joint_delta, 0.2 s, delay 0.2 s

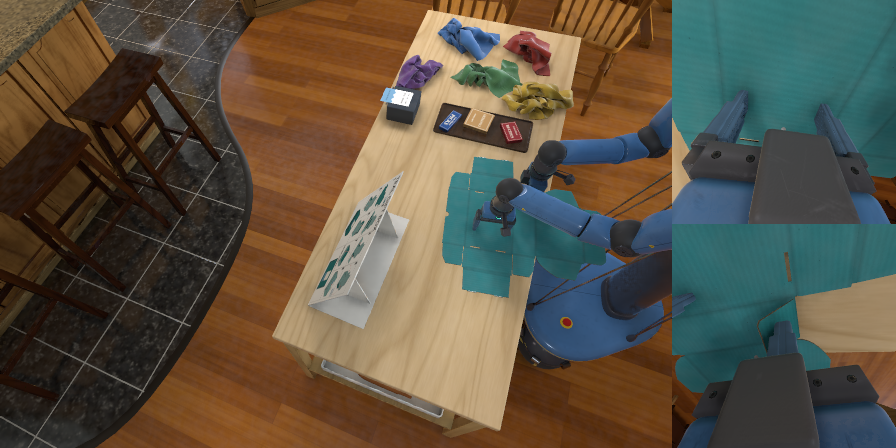R joints -21 -3 104 0 -101 21, 394 -94 51, 1 0 -100, 1 -100 0, 0. L joints -23 17 73 0 -90 -66, 499 36 15, 0 0 -100, -100 -2 0, 90. Torso joints 670. Base. Camera 769 807 1296, 17 -47 -87, -97 -22 -7

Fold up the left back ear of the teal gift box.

R484508440503552516500 L500501485500515502499 B500500500
